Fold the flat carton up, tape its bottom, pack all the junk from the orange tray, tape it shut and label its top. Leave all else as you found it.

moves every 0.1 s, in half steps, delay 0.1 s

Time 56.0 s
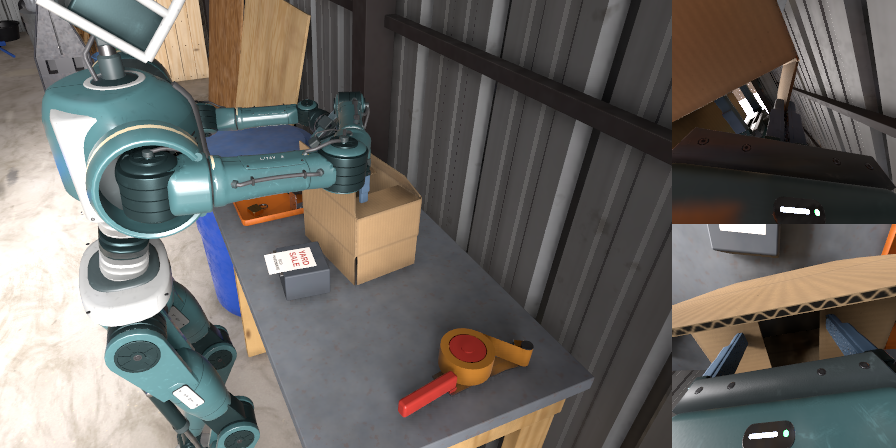C534 R509657519501600500445500584110e503600444 L514645552562513423563434540003e407637583

R500506500501500501500 L491522487530496453500
L498514491520496471500
L503506494
L504502496504498496500
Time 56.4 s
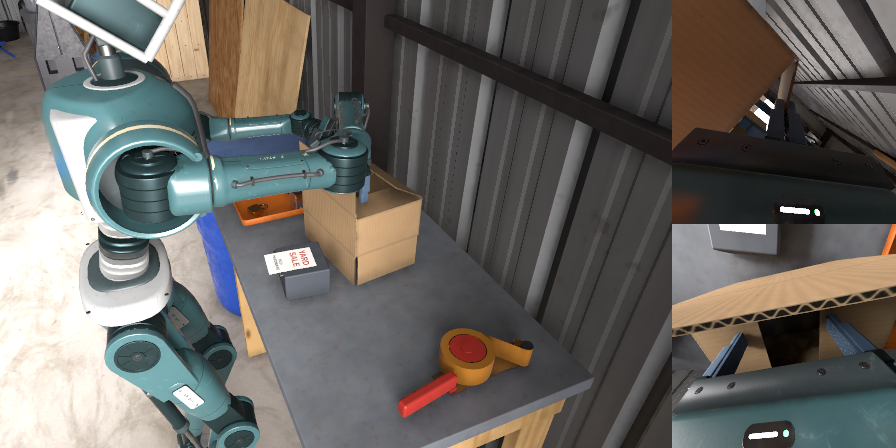C534 R509657519501600500445500584110e503600444 L512648550565509425543414528003e402643580

hold
hold
R499450501501498501460 L506500497501496499500
R497398503501492501500
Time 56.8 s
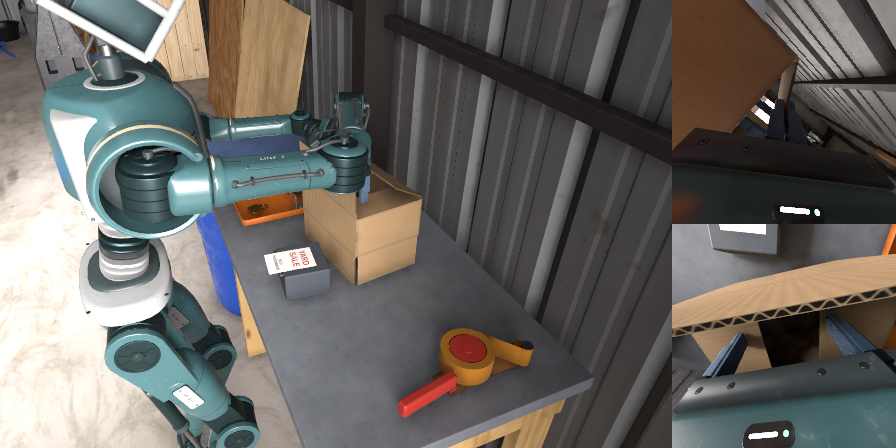C534 R509656519500600500445500584110e503600444 L512649550565509425543414527003e402643580

R493382504500474500500
R483400508500452500500
R477424510500436500500 L500502500
R474444513500426500500
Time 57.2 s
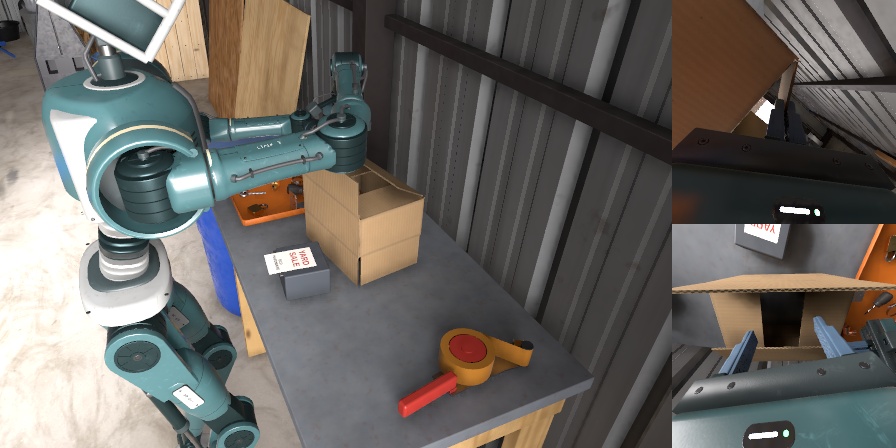C534 R507633520500600501426499567075e503590445 L513648550566509426542414527003e402643580

R471468513500422500500e491478517
R471488513500422500500
R471498513500422500500
R471500513500424500500
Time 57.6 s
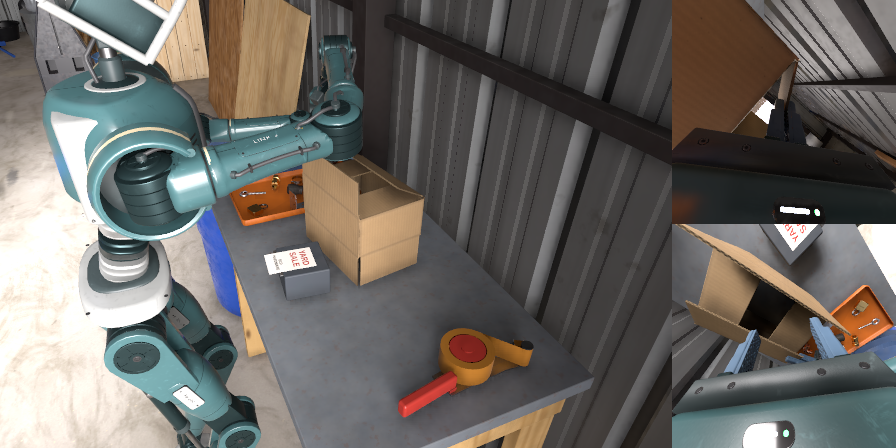C534 R500627523500600501401500516070e501586448 L513649550566509426542414527003e402644580

R470500511500422500500
R473502512500424500500
R478516512500434500500e495504510
R485530511500450500500
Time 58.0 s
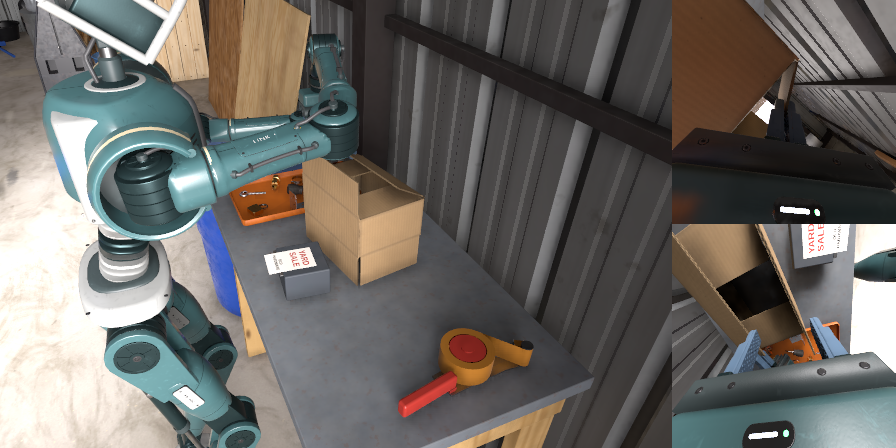C534 R494628525500600501408500461070e500587451 L512649550566509426542414527003e402644580

R501542513500472500500
R518546516
R532532520
R537516523
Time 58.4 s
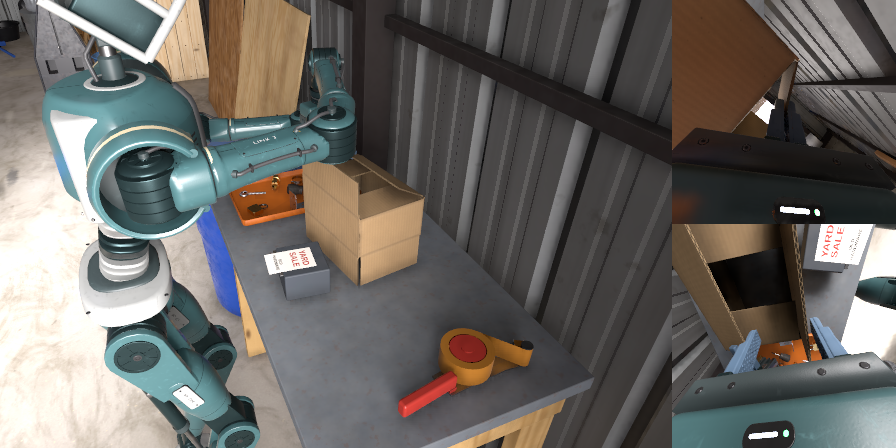C534 R496636529500600500416500445070e499590454 L513649550566509426542414527003e402643580

R539514524
R540520526
R537528523
R533538521
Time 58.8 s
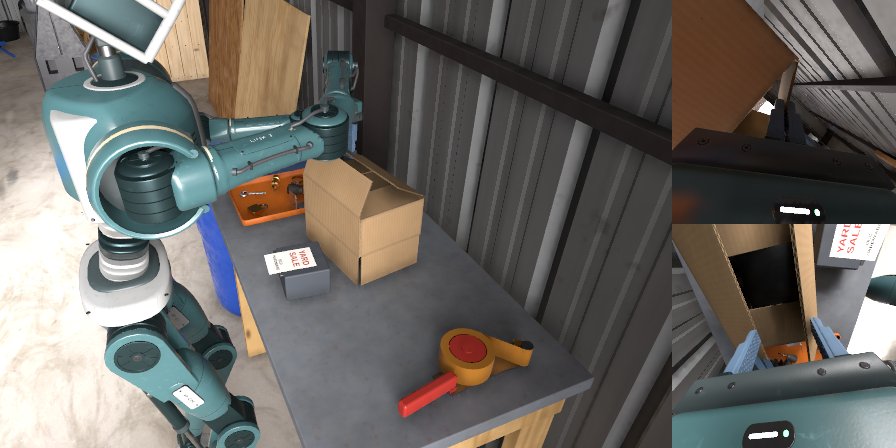C534 R503639534499600500416499445071e496592459 L513649550566509426542414527003e402643580

R526546517
R518548511
R511536506
hold
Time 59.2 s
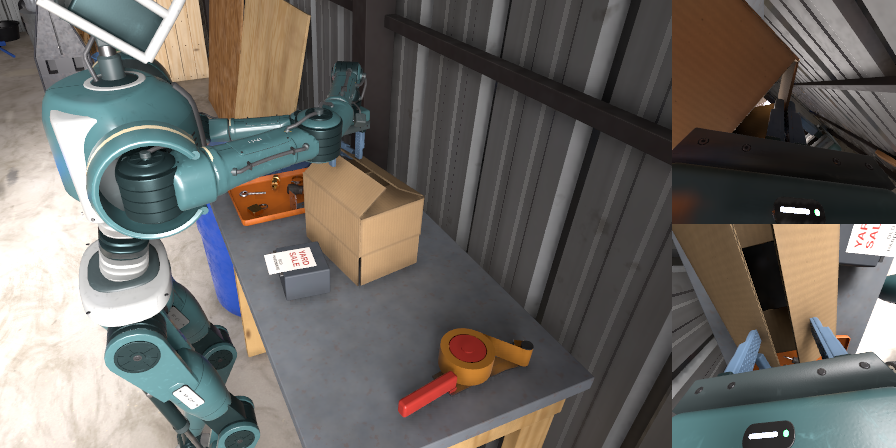C534 R507646536499600500416499445070e493595463 L512649550566509426542413527003e402643580

hold
hold
hold
L503498497499500501515
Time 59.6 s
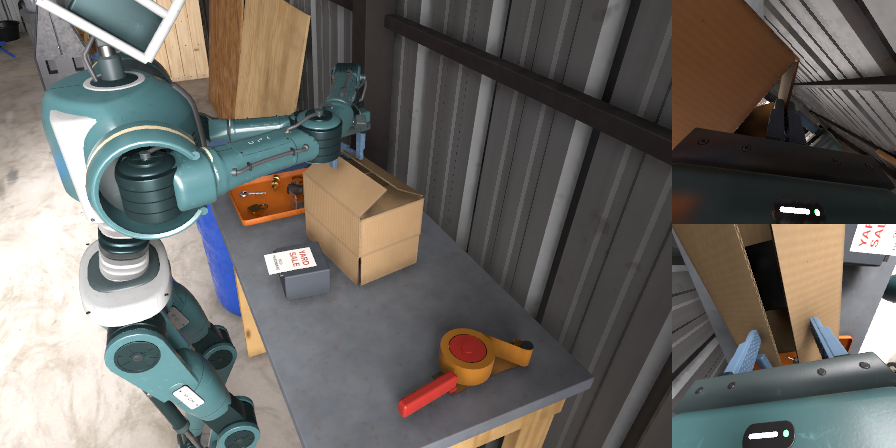C534 R508646537500600501416500445070e493596463 L512649550567509426542413527003e402643580

hold
hold
hold
L500500503
L498500504
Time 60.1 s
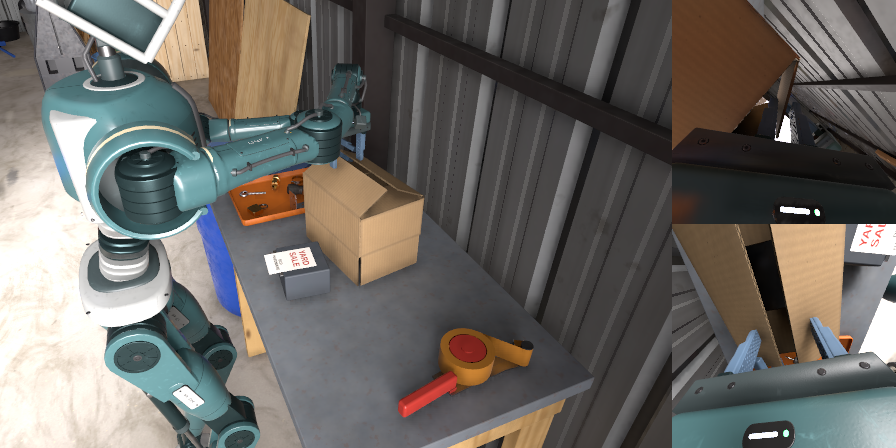C534 R508646537500600501416500445070e493596463 L512649550566509426542413527018e402643580

L494502511
L486502523
L479500536
R501520499 L476500541
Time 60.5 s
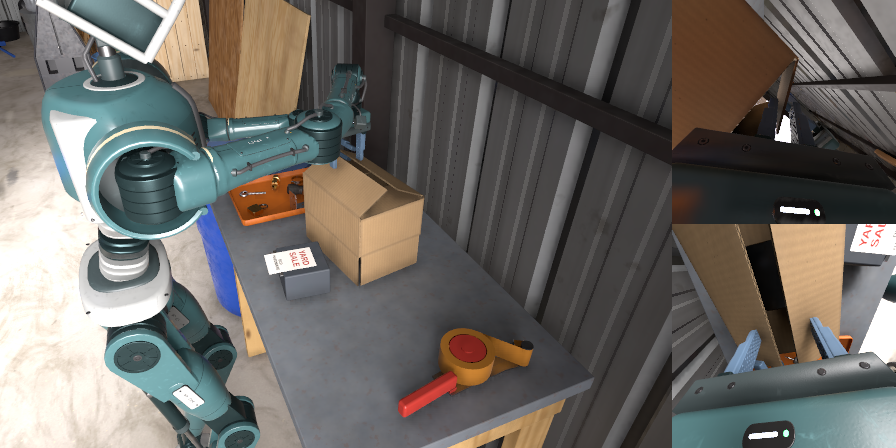C534 R508646537500600501416500445070e493596463 L511649552567509426542413527018e400643580

R501526499 L476502541
R501536499 L482502533
R501544499 L488500525e490488509
R500548500 L491500519
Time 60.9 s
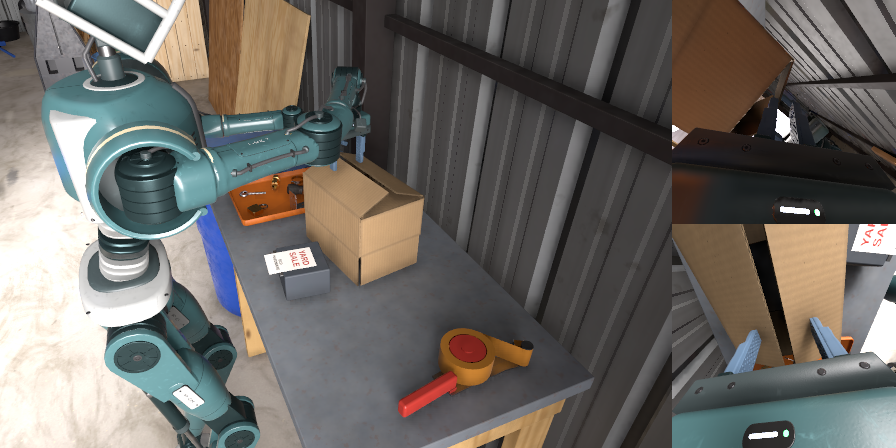C534 R508649537500600501416500445069e493597463 L505649560567509426542413527018e396641582

R500546500 L491502517
R500532500
R500518500500500500500
hold
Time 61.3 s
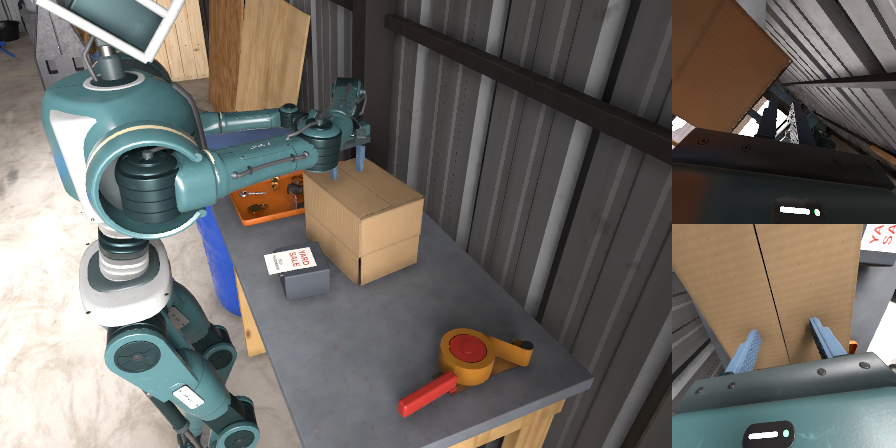C534 R508655537500600501416500445069e492600463 L503649563567509426542413527018e395640583

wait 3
L503502503
hold
hold
R500458500500500500491e504470496 L501494513488500519500
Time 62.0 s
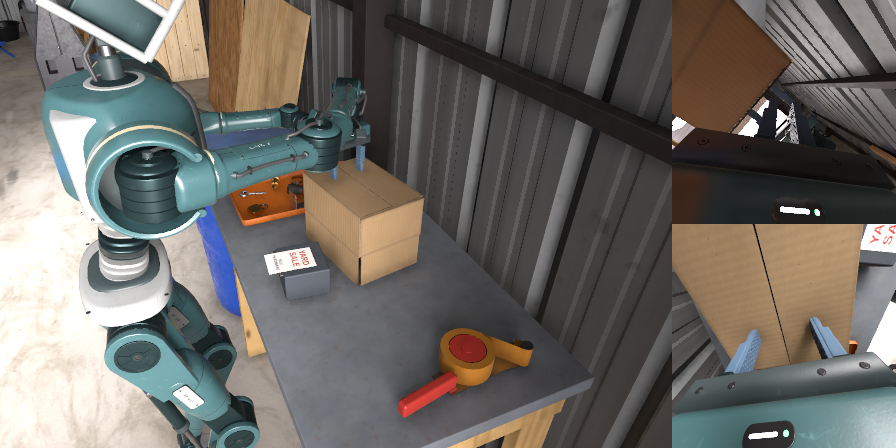C534 R508655537500600501416500445069e492600463 L504649563567509426542413527018e395640583

R500402497500502500500 L502486526476500536500
R503376489500510500500 L500480530474500540500
R508386473500522500500 L498484524479500533500
R518422440500538500500 L499492514488500519500
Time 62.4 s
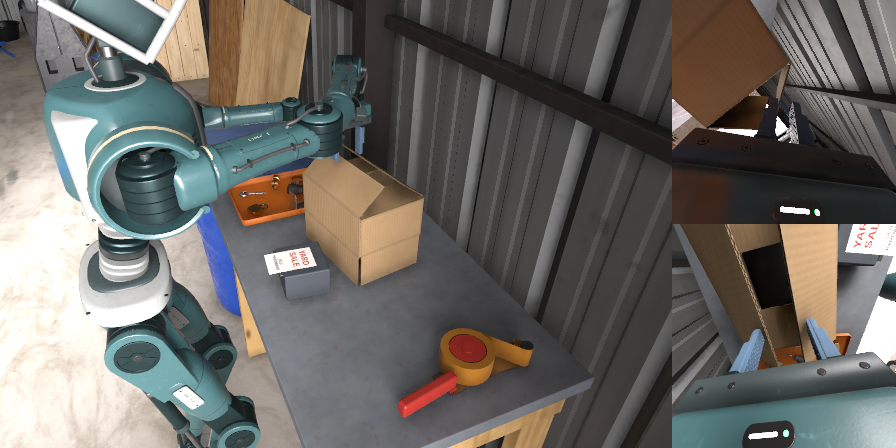C534 R508638536500600500415500448060e493591462 L504646568564512424558428538018e397636586

R527462405500550500500e555484401 L501498504495500507500
R536490380499552501500e558498379 L501500499
R537506369499546501500e551512372
R536516367499540501500e538520367
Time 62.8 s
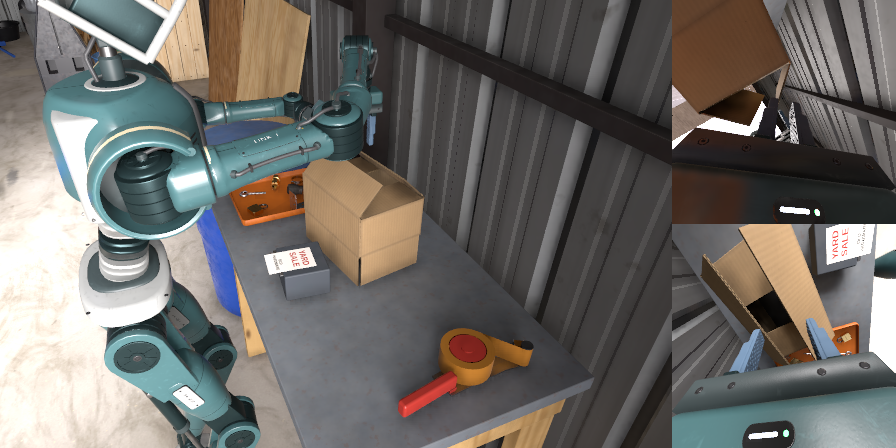C534 R514627518501600501403501477060e503586445 L504645569563513423564436542018e398635587

R537520369499534501500e524516369
R537526369499532501500
R537528369499532501500
R536532367499530501500
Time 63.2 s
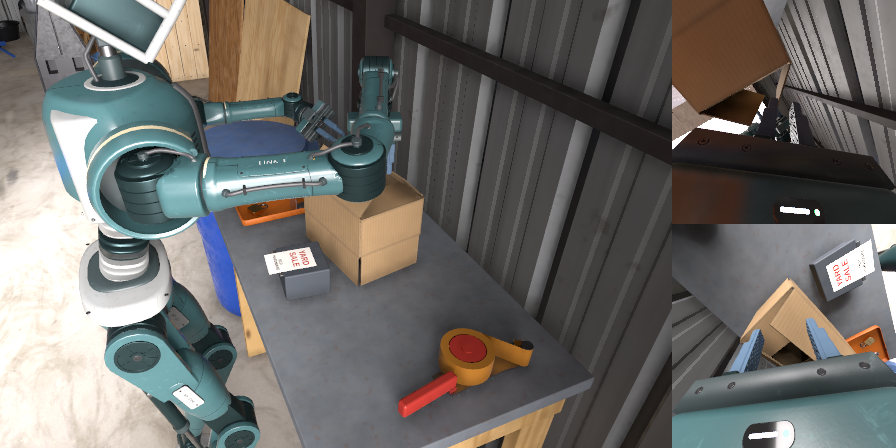C534 R522631490500600501400500504060e509590417 L504645569563513423564436542018e398635587

R535534370499530501500
R535534373500530500500e474512391
R537536374500528500500
R535538373499530501500
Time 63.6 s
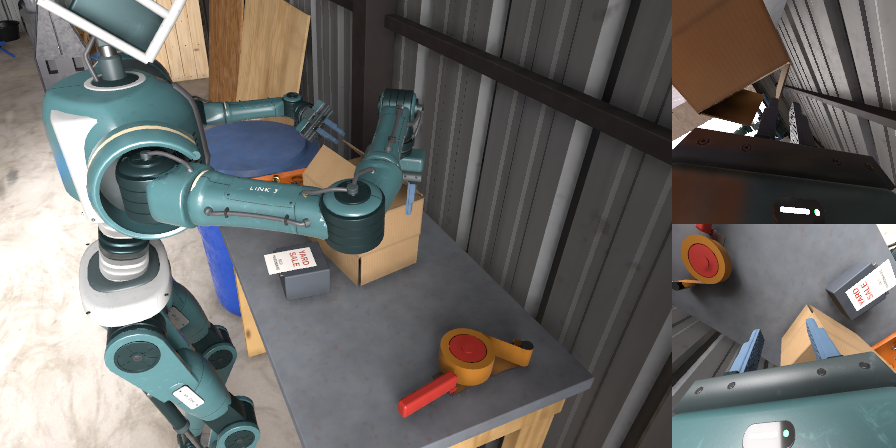C534 R530638462500600501404500527060e506594392 L504645569563513423564436542018e398635587

R535542373499530501500
R535544376500532500500
R535546378500534500500
R535552378499536501500
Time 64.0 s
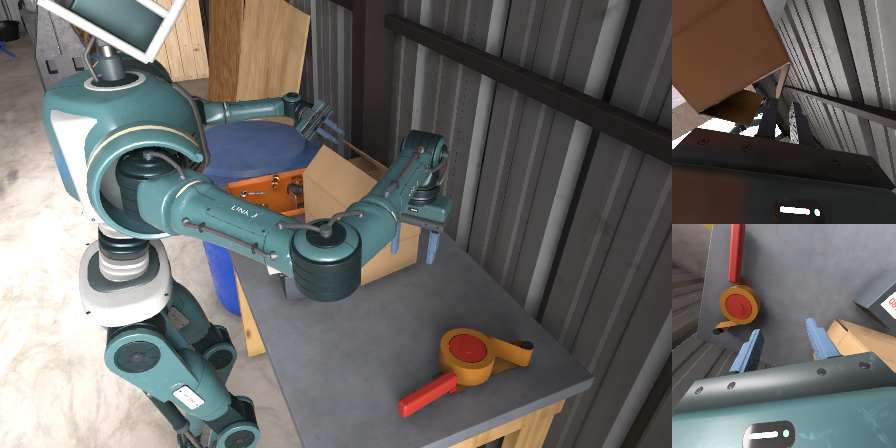C534 R538647435500600501412499548060e496598372 L504645569563513423564436542018e398635587

R533558383497540500500e458506451
R530570394499552499500e466504463
R525574409499556499500
R514552444500538500500
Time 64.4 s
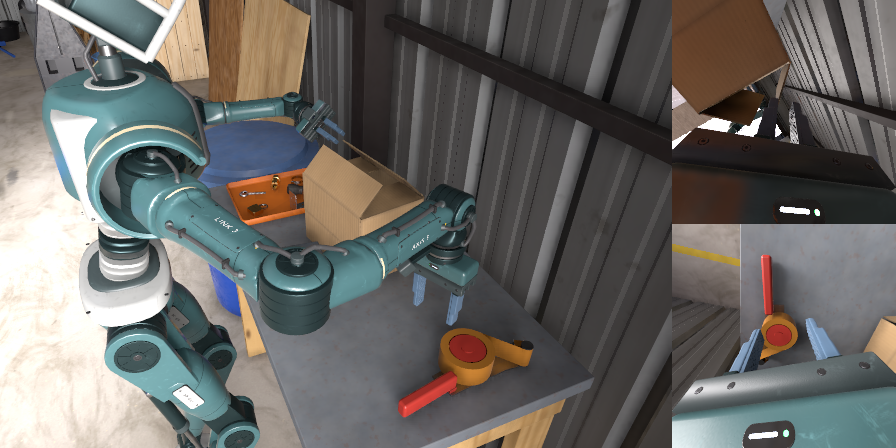C534 R545659411500600501432499573060e488599362 L504645569563513423564435542018e398634587

R505518482500514500500
R501500501
hold
R500500500
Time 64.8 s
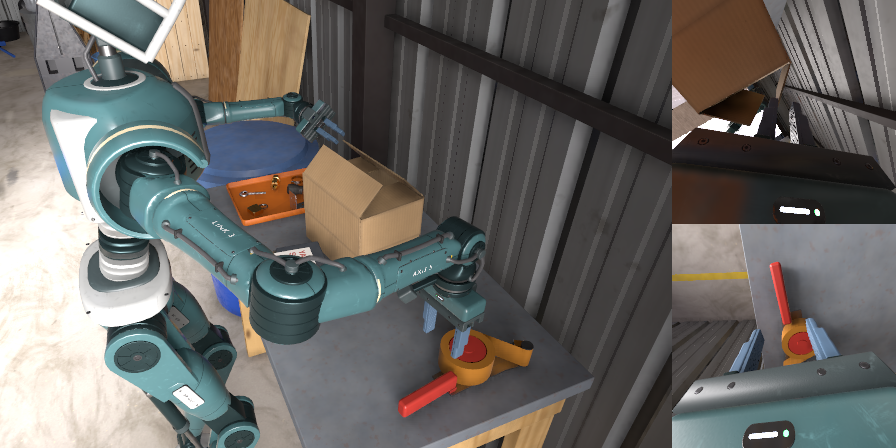C534 R547666403500600501445499584060e486601360 L504645569563513423564436542018e398634587

hold
hold
L499498499
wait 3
R508554506500502500500
